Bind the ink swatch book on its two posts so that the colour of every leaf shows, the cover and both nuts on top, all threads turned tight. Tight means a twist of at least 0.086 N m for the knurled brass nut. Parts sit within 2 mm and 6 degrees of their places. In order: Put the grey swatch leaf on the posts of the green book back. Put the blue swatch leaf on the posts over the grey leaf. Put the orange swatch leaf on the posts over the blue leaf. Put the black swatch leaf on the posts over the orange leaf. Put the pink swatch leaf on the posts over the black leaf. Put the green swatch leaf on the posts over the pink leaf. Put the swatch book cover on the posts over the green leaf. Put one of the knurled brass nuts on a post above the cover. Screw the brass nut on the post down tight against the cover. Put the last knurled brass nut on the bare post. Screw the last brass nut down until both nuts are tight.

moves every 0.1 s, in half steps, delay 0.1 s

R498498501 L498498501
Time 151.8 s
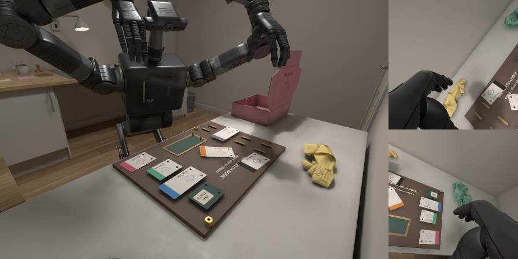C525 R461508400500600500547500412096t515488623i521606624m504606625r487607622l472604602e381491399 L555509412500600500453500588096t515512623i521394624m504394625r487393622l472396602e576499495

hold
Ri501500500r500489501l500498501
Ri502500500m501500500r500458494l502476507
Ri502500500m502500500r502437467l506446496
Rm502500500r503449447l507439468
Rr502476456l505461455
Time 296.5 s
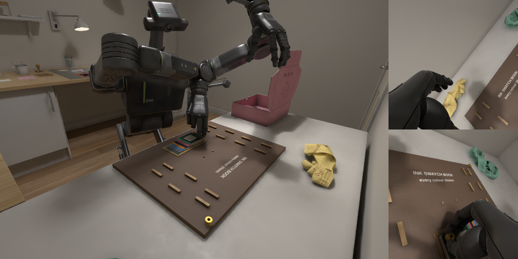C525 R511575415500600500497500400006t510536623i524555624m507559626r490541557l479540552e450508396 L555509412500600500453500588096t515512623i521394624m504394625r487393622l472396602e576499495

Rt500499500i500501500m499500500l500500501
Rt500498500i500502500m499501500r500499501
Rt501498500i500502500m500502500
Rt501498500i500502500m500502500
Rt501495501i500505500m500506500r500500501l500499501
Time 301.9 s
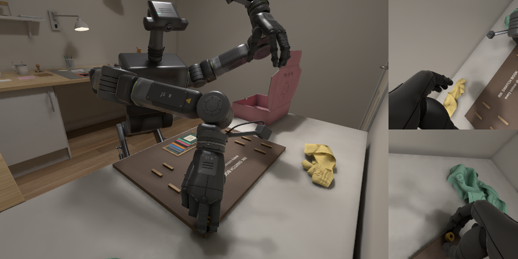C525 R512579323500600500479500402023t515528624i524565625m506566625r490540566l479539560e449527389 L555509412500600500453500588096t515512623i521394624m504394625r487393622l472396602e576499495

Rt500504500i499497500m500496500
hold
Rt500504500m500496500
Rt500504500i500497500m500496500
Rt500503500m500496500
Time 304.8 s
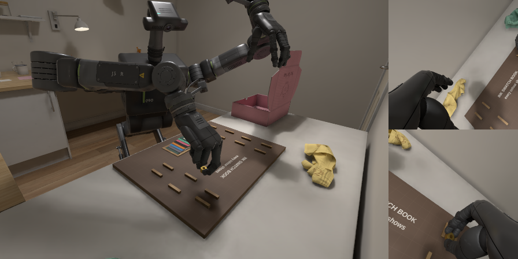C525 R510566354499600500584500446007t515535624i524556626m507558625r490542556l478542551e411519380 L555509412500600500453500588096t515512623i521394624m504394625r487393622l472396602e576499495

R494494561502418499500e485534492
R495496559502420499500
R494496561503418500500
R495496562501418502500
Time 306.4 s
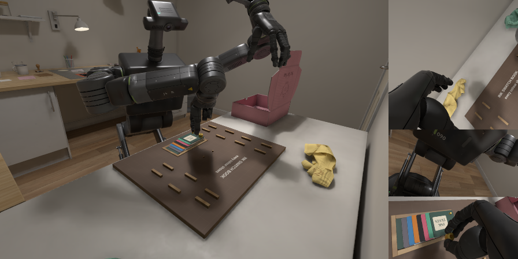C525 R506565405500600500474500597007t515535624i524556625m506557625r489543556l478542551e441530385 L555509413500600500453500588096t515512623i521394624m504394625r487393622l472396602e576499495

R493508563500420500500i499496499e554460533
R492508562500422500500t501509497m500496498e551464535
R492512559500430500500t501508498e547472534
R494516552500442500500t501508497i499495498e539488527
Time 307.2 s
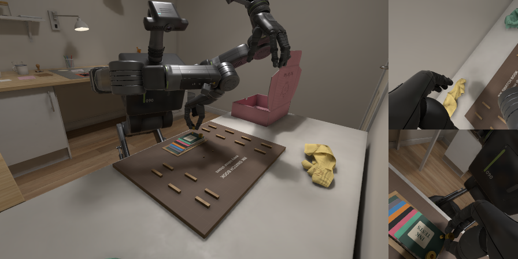C525 R505572424500600499415500553007t515535624i524556625m506557625r489543556l478542551e455523394 L555509412500600500453500588096t515512623i521394624m504394625r487393622l472396602e576499495

hold
R498498501
hold
R496498495
R494498492502500499500
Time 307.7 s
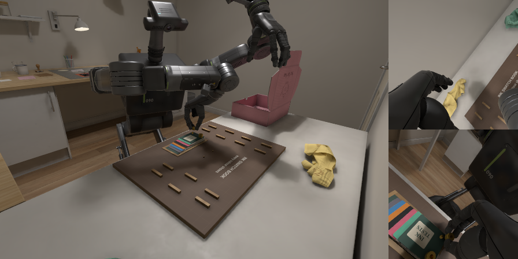C525 R505572424500600499416500554007t515535624i524556626m506557625r489543556l478542551e455523394 L555509412500600500453500588096t515512623i521394624m504394625r487393622l472396602e576499495

R494500492
R494502492
R495504494
R496504495
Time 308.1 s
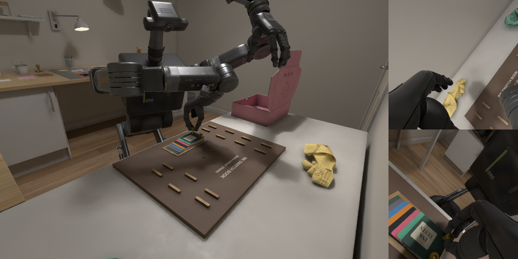C525 R504572422500600500416500554007t515535624i524556626m506557625r489543556l478542551e453524393 L555509412500600500453500588096t515512623i521394624m504394625r487393622l472396602e576499495

R496504498
R497504500
R497504500
hold
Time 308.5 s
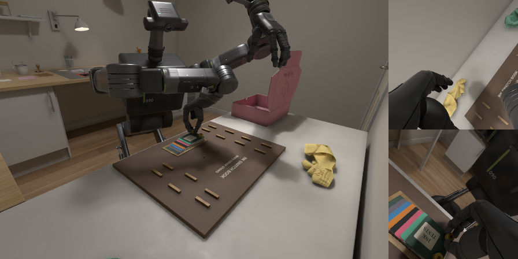C525 R504574421500600500416500554007t515535624i524556626m506557625r489543556l478542551e453525392 L555509412500600500453500588096t515512623i521394624m504394625r487393622l472396602e576499495

R497500500
hold
hold
R498500501500516500500t501510497i499495498m500495498
R498500501500538500500t502514495i499493497m500493496e482500489
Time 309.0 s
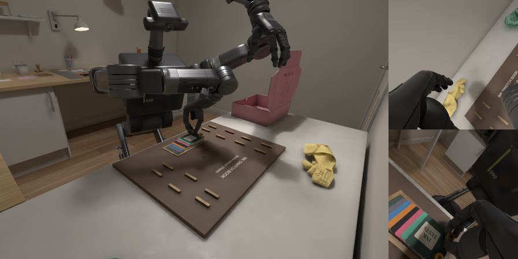C525 R504574421500600500418500557007t515535624i524556626m506557625r489543556l478542551e453525392 L555509413500600500453500588096t515512623i521394624m504394625r487393622l472396602e576499495

R498500501500568500500t502515495
R498500501500594500500e437498467
R497498500502608499500
R497498500502610499500e409490464
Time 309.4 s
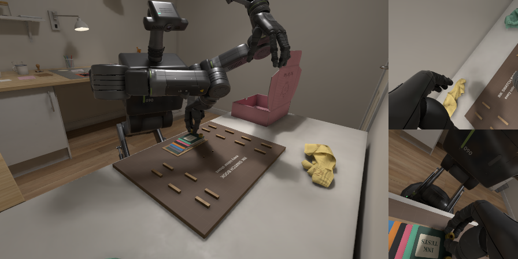C525 R504574421500600500466500594006t515536624i525556625m506557625r489543556l478542551e441524386 L555509412500600500453500588096t515512623i521394624m504394625r487393622l472396602e576499495

R498498501502612499500
R498498501500610500500e407472480
R500498500499610498500
R500498500499608498500t502512496m500493497e426438505
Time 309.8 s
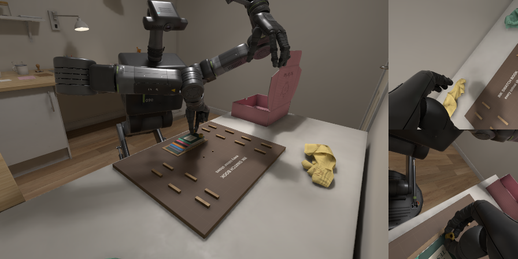C525 R504574421500600499545501589006t515536624i525556625m506557624r489543556l478542551e421518381 L555509412500600500453500588096t515512623i521394624m504394625r487393622l472396602e577499495

R500498500500600497500t502514495i498492497e443418520
R498498501502592499500e464398538
R498498501502582499500
R501500502502572499500t501511497i497493498e519370584
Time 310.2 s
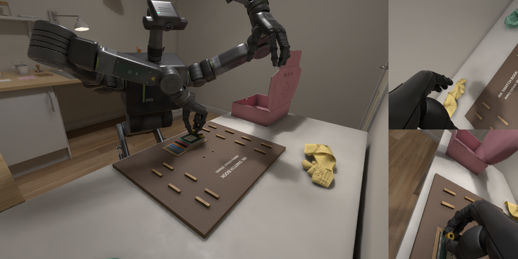C525 R504574421500600500592500540006t516536624i525556625m506557625r489543556l478542551e413497389 L555509413500600500453499588096t515512623i521394624m504394625r487393622l472396602e577499495

R501498502500564500500t501513496
R501498502500562500500t501512496i498494498m500495498
R499498498499546498500t501514496i498493497e567404637
R499498498500528500500t502515495e535460572
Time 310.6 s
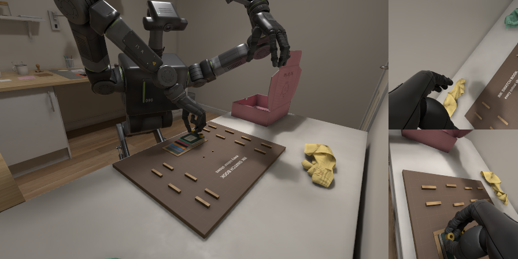C525 R504574421500600499600500500006t515535624i524556625m506557625r489543556l478542551e425470417 L555508413500600500453500588096t515512623i521394624m504394625r487393622l472396602e576499495

R497502503501520502500m499494497e499508490
R497500500500520500500m499493497e473538434
R499498498500520497500e475540434
R499498498499518498500i499492497e489526462
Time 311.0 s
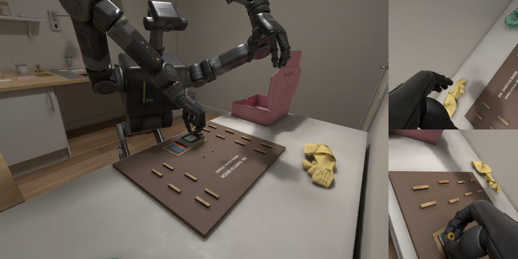C525 R504574421500600500599500486006t516535624i523556625m506556624r489543556l478542551e422474410 L555509412500600500453500588096t515512623i521394624m504394625r487393622l472396602e576499495

R500498500500518500500
R500500500500518500500e500516482
R499498498500518500500e502516480
R499498498500518500500
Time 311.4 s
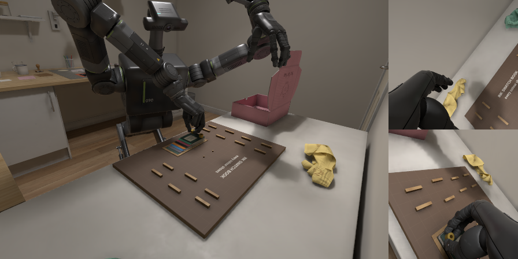C525 R504574421500600500596500473006t516535624i524555625m506556624r489543556l478542551e421477407 L555509413500600500453500588096t515512623i521394624m504394625r487393622l472396602e576499495

R500498500500520500500e505514485
R497500500500522500500
R499500498500548500500e522528476
R499500498500584500500e550548466
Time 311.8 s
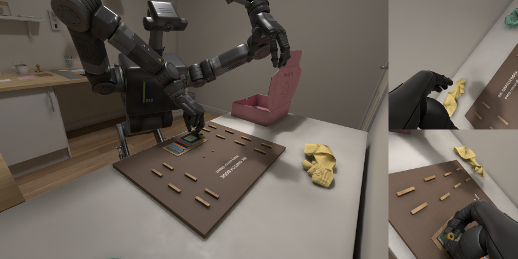C525 R504574421500600500588500453006t516535624i524555625m506556624r489543556l478542551e424480404 L555509413500600500453500588096t515512623i521394624m504394625r487393622l472396602e576499495

R499498498500606500500e575564465
R499498498500612500500e590554489
R497500500500610500500
R497500500498610501500t501516495i498494498m500496498e586530524
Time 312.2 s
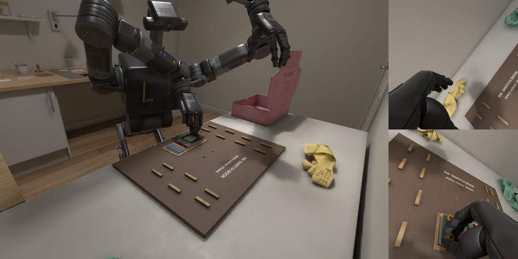C525 R504574421500600500530500405006t516534624i524555625m506555624r489543556l478542551e440489403 L555509412500600500453500588096t515512623i521394624m504394625r487393622l472396602e576499495

R497498500498612501500e580572495
R497500500501612502500e570604474
R496500498501612502500e558590485
R494500500501610502500e543530516 Le500500500
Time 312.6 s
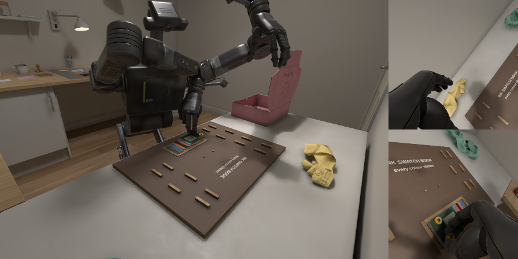C525 R504574421500600500452500412006t514534624i524554625m506556625r489543556l478542551e455505401 L555509412500600500453500588096t515512623i521394624m504394625r487393622l472396602e576499495

R494500502500594503500e530446563
R494498502501574502500e523402598
R496498501500546500500e514432575
R496498501502518499500
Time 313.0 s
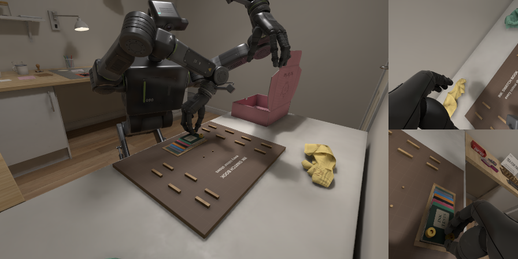C525 R504574421500600499414499450006t514535624i524555625m506557625r489543556l478542551e460492416 L555509413500600500453500588096t515512623i521394624m504394625r487393622l472396602e576499495

Rt503514496i498494498
Rt503515495
R498498501500500500500t504516494m500494497
hold
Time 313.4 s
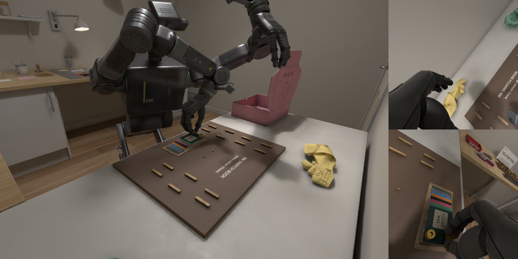C525 R504574421500600500413500451006t515535624i523555625m506557625r489543556l478542551e460492416 L555509412500600500453500588096t515512623i521394624m504394625r487393622l472396602e576499495

Ri499493497
hold
hold
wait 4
R497498500500498500500t501509498i499496499m500497499
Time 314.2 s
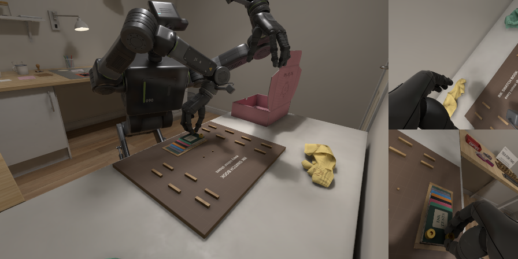C525 R504574421500600500413500451006t515535624i524555625m506557625r489543556l478542551e460492416 L555509413500600500453500588096t515512623i521394624m504394625r487393622l472396602e576499495

R496498501500492500500t500501500i500499500m500499500
R496498501500474500500t500499500i500501500m500501500e493512480
R497500503500452500500t500499500i500502500m500502500e488530458
R497500503501422502500t500499500i500502500m500503500e479554432
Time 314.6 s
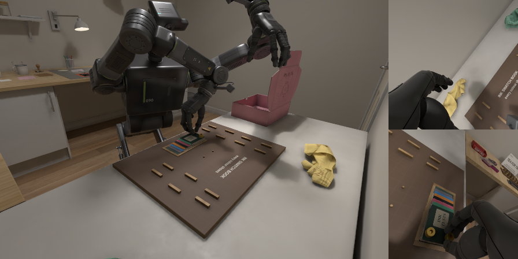C525 R504574421499600500424500435010t516533624i525557626m506558625r489543556l478542551e458494412 L555509413500600500453500588096t515512623i521394624m504394625r487393622l472396602e576499495

R498500501501398502500t500498500i500502500m500503500e469576414
R498498501502386499500t500497499i500503499m500504500e455564420
R498496501500382497500e440514448
R498496501499384498500t500499500i500504500r500499502l500499501
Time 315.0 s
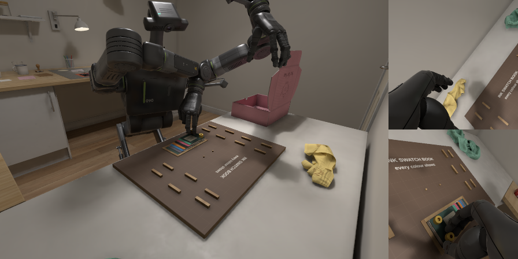C525 R504574421499600501494501400016t515530624i525560625m506562625r489543556l478542551e449505397 L555509412500600500453500588096t515512623i521394624m504394625r487393622l472396602e576499495

R498496501499384498500r500498503l500499504
R497498500500382500500i499502500m500501500r501497505l500499503
R496498498500384500500i499501500r500499506l501499505
R497498500502388499500r500500504l501500503e393542455
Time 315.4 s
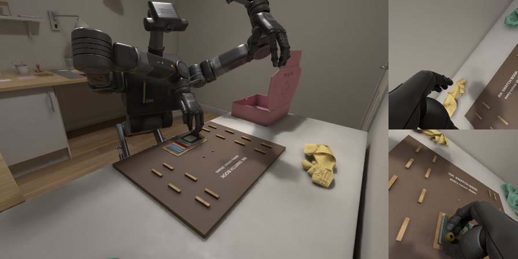C525 R504574421499600500572501430018t515530624i524563625m506563625r490540561l478540555e429509386 L555509412500600500453500588096t515512623i521394624m504394625r487393622l472396602e576499495

R497498500502396499500r500500504l500500503
R497498500500404497500l500500502
R499498498502414499500r500500502e445536484
R500498497502418499500r500500501
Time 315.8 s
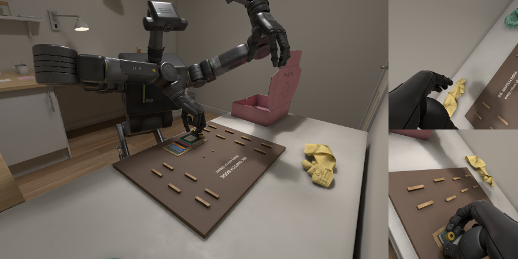C525 R503574421500600499600500495018t515530624i524563625m506563625r490540565l478540558e413516381 L555509412500600500453500588096t515512623i521394624m504394625r487393622l472396602e576499495

R502498499502420499500r500500501l501500501
R500498500500420500500e498562486
R500498500500420500500e520594486
R498500501500410500500l500499501e545616491
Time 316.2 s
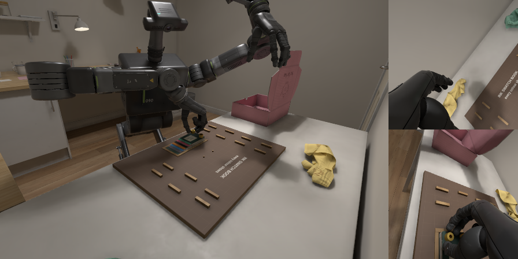C525 R504574421500600500586500551018t515530624i524563625m506563625r490540566l479540559e412529378 L555509413500600500453500588096t515512623i521394624m504394625r487393622l472396602e576499495

R497500500500398500500
R497498500500386500500
R500496500499380498500
R500498503499380498500e603498528
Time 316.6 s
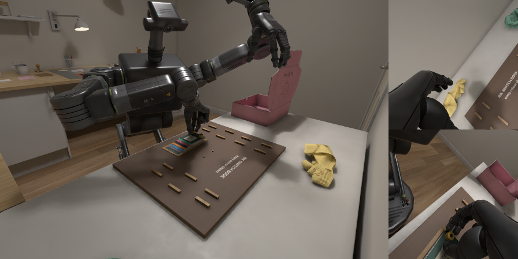C525 R504574421500600500524500597018t515530624i524563625m506563625r490540566l478539560e428543380 L555509412500600500453500588096t515512623i521394624m504394625r487393622l472396602e576499495

R500498503500380500500e602476534
R498498501497380500500e593438539
R498500501497382500500e586414545
R499496498497398500500e569412547
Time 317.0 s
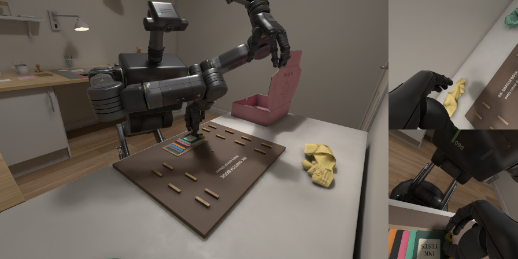C525 R504574421501600501442500581018t515530624i524563625m506563625r490540566l478539560e447532388 L555509412500600500453500588096t515512623i521394624m504394625r487393622l472396602e576499495

R497498500498422501500e549436539
R497498500500454500500
hold
R497498500499496498500
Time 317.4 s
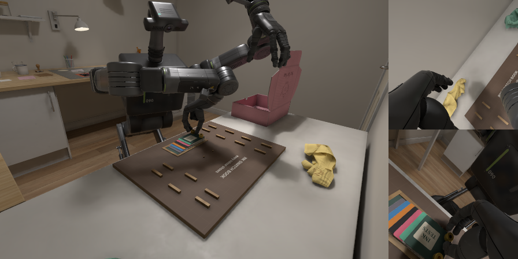C525 R504574421500600501415499553018t515530624i524563625m506563625r490540566l478539560e454524393 L555509412500600500453500588096t515512623i521394624m504394625r487393622l472396602e576499495

hold
Rt500501500
Rt500505500i500496500m500496500
R499498498498502501500
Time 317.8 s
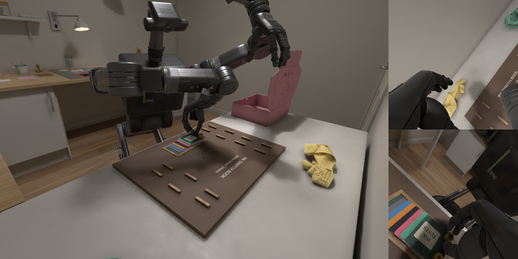C525 R504574421500600500415500553016t516531624i524563625m506563625r490540566l478539560e454523393 L555509413500600500453500588096t515512623i521394624m504394625r487393622l472396602e576499495

R499498498497504500500t499504500i500496500m500496500
R497498500499506498500t500499500i500495500m500496500
R497498500500510500500m500501500e497496500
R497498500500518500500t501505498i500499499m500499499
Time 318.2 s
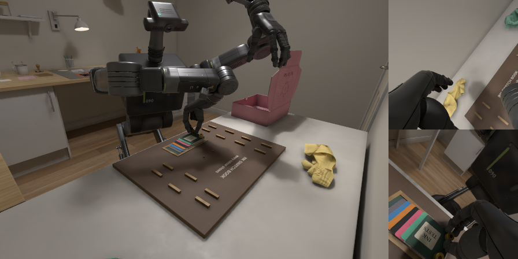C525 R504574421500600500418500557011t515532625i524558626m506559625r490540566l478539560e453523393 L555509412500600500453500588096t515512623i521394624m504394625r487393622l472396602e576499495

R497498500500536500500t501512497i499497498m500496498r500500497l501501498
R497500500500558500500t501514496i499496498m500494498e466502479
R497498500500584500500t500510497m500495498r500500497l501500497
R496496501499602498500m500494498r500500497l501500498e424494463
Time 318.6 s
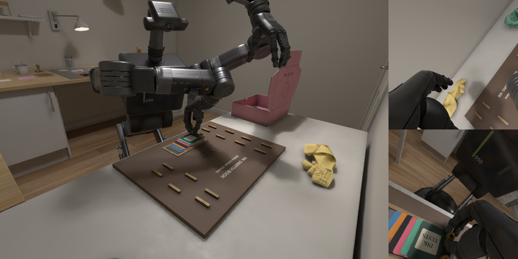C525 R504574421499600499447501585008t515536624i524558625m506560625r490540563l479540558e446523388 L555509412500600500453500588096t515512623i521394624m504394625r487393622l472396602e576499495

R496498501500612497500t501510497i499495498m500493497r500500497l500500498e408488463
R496498501502614499500t502512496i499495498m500492497r500500497l500500498
R497498503502614499500t503513496i499495498r500500497l500500498e405470481
R497498503500612500500m499492496l500501498
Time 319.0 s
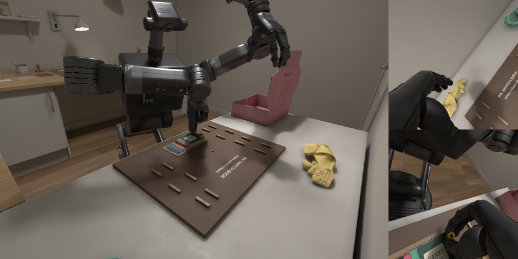C525 R503574421499600499527501596007t514536624i524557624m507559625r490540560l479540555e426518382 L555509412500600500453500588096t515512623i521394624m504394625r487393622l472396602e576499495

R497496503499610498500r500501497l500501498e421430509
R497498503500606497500l500501498e442404531
R498498501500598497500
R500496503502590499500
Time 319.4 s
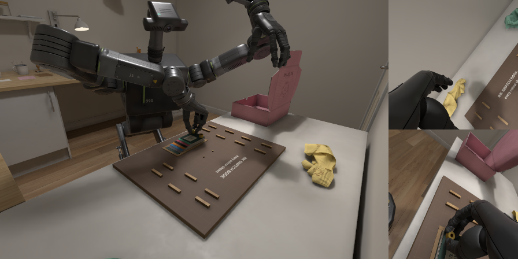C525 R503574421499600500587501549006t515537624i524558625m505559624r490541557l478541552e413498388 L555508412500600500453500588096t515512623i521394624m504394625r487393622l472396602e576499495

R501498504500580500500i498494498m500493497r500501499l500501499e544346626
R501498504500564500500
R500496503499540498500
R499498498500524497500t503512496r499501499e532462565
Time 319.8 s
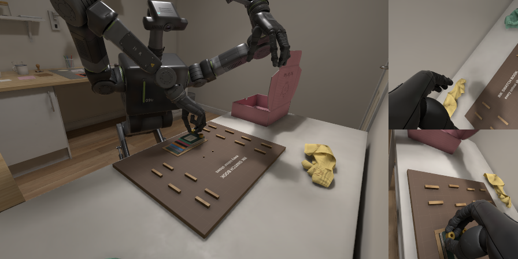C525 R503574422499600500600501506006t515537624i524558625m505559624r490542556l478542551e423472414 L555509413500600500453500588096t515512623i521394624m504394625r487393622l472396602e576499495

R499496498502520499500e521480543
R497498500501518502500e515488530
R498498501498518501500e509494513
R498498501500520500500e499504490
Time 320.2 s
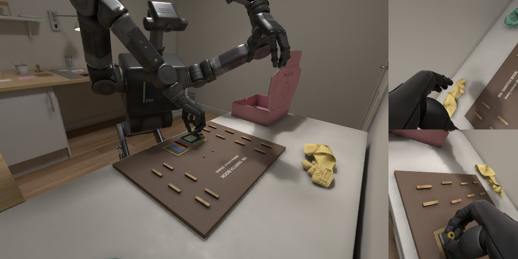C525 R503574421499600500600501493006t515537624i524558625m505559624r490542556l478542551e426469421 L555509412500600500453500588096t515512623i521394624m504394625r487393622l472396602e576499495

R498498501500520497500
R498498501499520498500
R500498500500520500500
R500498500500518500500
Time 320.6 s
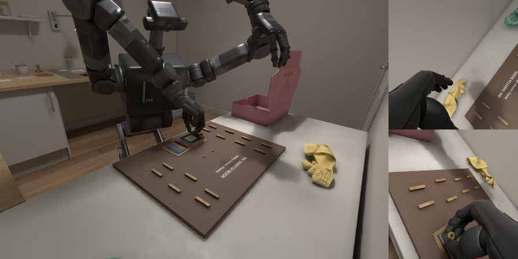C525 R503574421499600500598501478006t515537624i524558625m506558624r490542556l478542551e424471415 L555509412500600500453500588096t515512623i521394624m504394625r487393622l472396602e576499495

R498498501500518500500
R498498501500538500500
R500500500500574500500e528522481
R501500502500600500500e550540466
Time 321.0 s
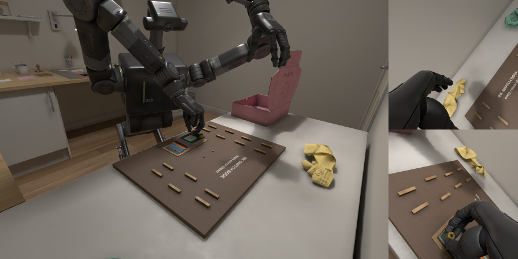C525 R503574422499600501586501449006t515537624i524558625m505558624r490542556l478542551e427473414 L555509413500600500453500588096t515512623i521394624m504394625r487393622l472396602e576499495

R500498500500610500500e570554464
R500498500500614500500e584568466
R500500500500614500500e588582465
R500500500500614500500e586596466
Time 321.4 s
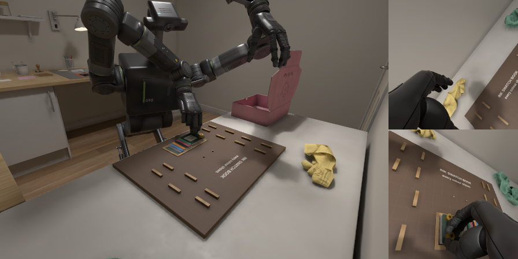C525 R504574422501600501522501402006t515536624i523557625m505558624r490542556l478542551e442487406 L555509413500600500453500588096t515512623i521394624m504394625r487393622l472396602e576499495

R500500500500616500500e581608468
R497500500501614502500e568602479
R497500500501614502500
R497500500500604503500e535480544
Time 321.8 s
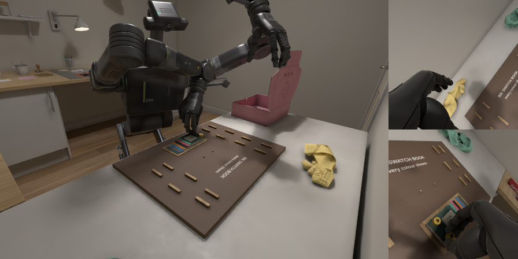C525 R504574421501600501442501419006t515536624i524557625m505558624r490542556l478542551e456505402 L556509412500600500453500588096t515512623i521394624m504394625r487393622l472396602e576498495

R496500501500584503500e527414590
R497498500499556498500e517418588
R499496498500528497500
hold
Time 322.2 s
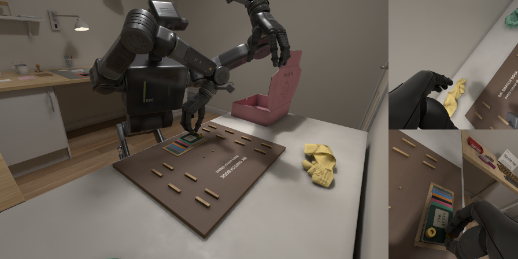C525 R504574422500600500413500451006t515537624i524558625m505558624r490542556l478542551e460492416 L555508413500600500453500588096t515512623i521394624m504394625r487393622l472396602e576498495

hold
R497498500
Rt501513495r500501500
R497498500499498498500t501507498i499497499m500497499
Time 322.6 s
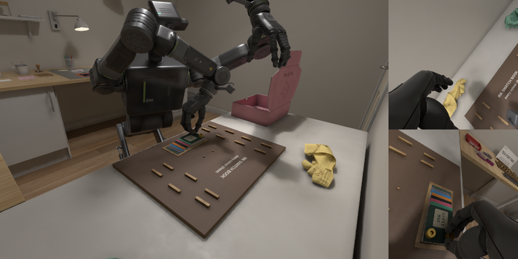C525 R504574421500600500413500452006t515536624i524557625m505558624r490543556l478542551e460492416 L555509412500600500453500588096t515512623i521394624m504394625r487393622l472396602e576499495

R497498500500496500500t500501500i500499500m500499500r500499500
R497498500500486500500t500499500i500501500m500501500r500499500e498506491
R496498501500466500500t500499500i500502500m500502500e491516474
R494498502500440500500t500498500i500503500m500503500e481532450
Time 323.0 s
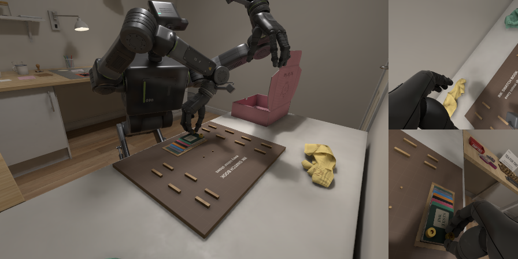C525 R504574421500600500419500441010t515534624i524559625m505559625r490542556l478542551e459493414 L555509413500600500453500588096t515512623i521394624m504394625r487393622l472396602e576499495

R496500501500410500500t500498500i500503500m500503500e474562423
R497498500500390500500i500501500e466578414
R497498500500386497500t500499499m500500499
R498498501500384497500m500499500e437498459
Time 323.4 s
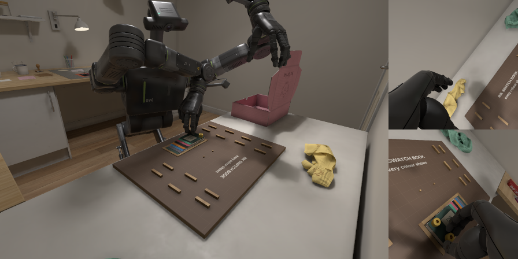C525 R504574421500600501480501402015t515532624i524561625m505562624r490542556l478542551e451504398 L555509412500600500453500588096t515512623i521394624m504394625r487393622l472396602e576498495

R498496501499382498500t500501500
R497496500499382498500t500501500e410524443
R497498500500382500500
R497498500500384500500e393542449
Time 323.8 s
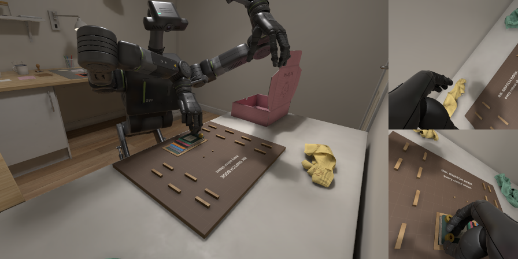C525 R504574421500600501562501421014t515532624i524561625m505561625r490542556l478542551e432507388 L555509413500600500453500588096t515512623i521394624m504394625r487393622l472396602e576498495

R497498500500390500500
R497498500502398499500e409540470
R500498500502406499500t500499500i500501500m500501500r500499502l500499501
R500496500502414499500i500502500m501502500r500497503l501498505
